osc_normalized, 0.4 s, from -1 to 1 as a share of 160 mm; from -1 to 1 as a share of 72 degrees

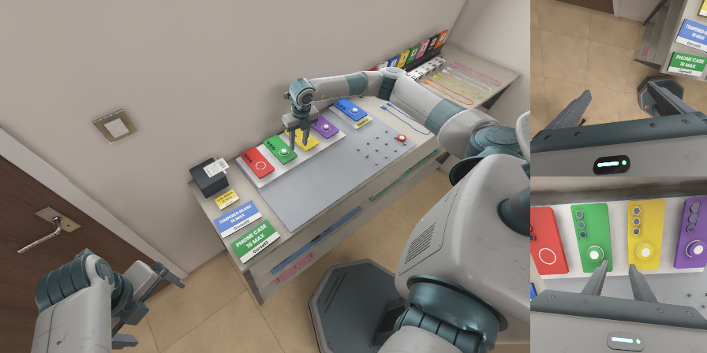R 611 -251 81, 1 0 -100, -52 -86 0, 48. L 541 482 252, 0 0 -100, 0 -100 0, 128. Base. Camera 270 375 866, 38 -43 -82, -81 -59 -6

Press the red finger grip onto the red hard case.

[-0.412, -0.412, -0.020, 0.002, 0.000, 0.070, 0.26, 0.000, -0.004, 0.002, 0.000, 0.000, 0.000, -1.00, 0.000, 0.000, 0.000]
